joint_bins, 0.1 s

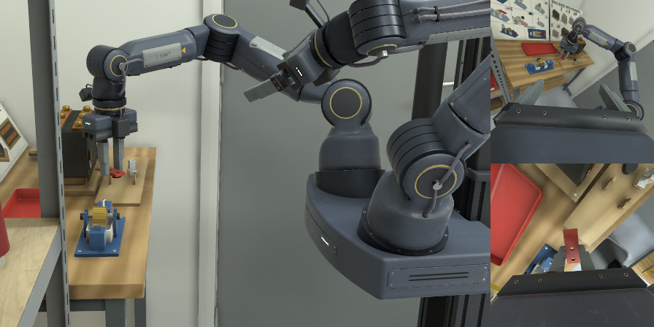R joints 23 59 56 71 115 -85 86, 582 -188 93, 0 0 -100, -77 -63 0, 25. L joints -5 -28 -8 125 39 58 125, 318 143 354, 47 -76 -45, -66 -64 40, 110. Torso joints 490. Base. Camera 569 1213 551, -18 -93 -30, -98 18 3

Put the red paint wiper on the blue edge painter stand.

126 130 130 127 126 127 101 0 128 128 128 128 128 128 128 255 128 128 128 128
